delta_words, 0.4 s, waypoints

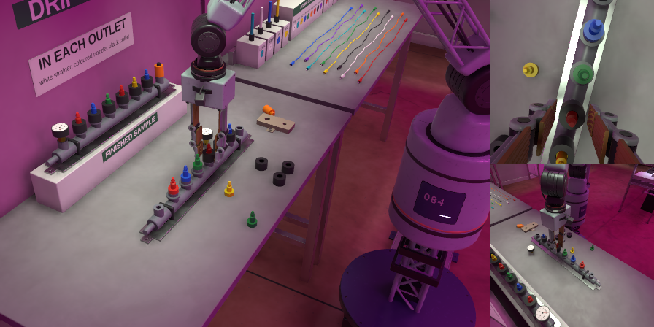R -67 829 1197, 0 100 0, -93 0 36, 48. Base. Camera 919, 2 59 81, 100 -4 0

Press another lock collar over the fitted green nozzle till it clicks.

R right 30 up 60 away 10 tipaway 0 open 3 B500500500
